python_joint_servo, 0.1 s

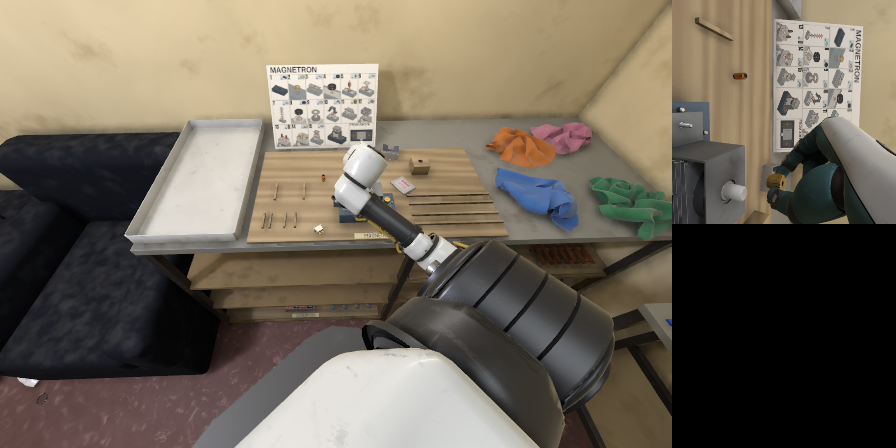R joints -1 37 114 -6 -78 1, 421 -496 167, -3 -67 -74, 100 -4 0, 3, tips 15 35 125, 16 60 125, 7 45 63, -10 43 56, -22 42 50. Torso joints 442. Base. Head -41 53. Camera 47 -54 677, 45 -39 -80, -65 -76 0
arm.servo_j([-0.025, 0.654, 1.997, -0.098, -1.359, 0.013])
arm.gripper.move(0.003)
arm.move_thumb(0.015, 0.035, 0.125)
arm.move_index(0.016, 0.060, 0.125)
arm.move_middle(0.007, 0.045, 0.063)
arm.move_ring(-0.010, 0.043, 0.056)
arm.move_little(-0.022, 0.042, 0.050)
torso.move(0.442)
base.move(0.000, 0.000, 0.000)
head.move(-0.710, 0.926)

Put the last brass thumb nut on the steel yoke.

arm.servo_j([-0.026, 0.656, 1.998, -0.096, -1.358, 0.014])
arm.gripper.move(0.000)
arm.move_thumb(0.018, 0.052, 0.119)
arm.move_index(0.019, 0.043, 0.119)
arm.move_ring(-0.010, 0.043, 0.055)
arm.move_little(-0.021, 0.041, 0.051)
base.move(-0.009, -0.002, 0.071)
head.move(-0.709, 0.926)
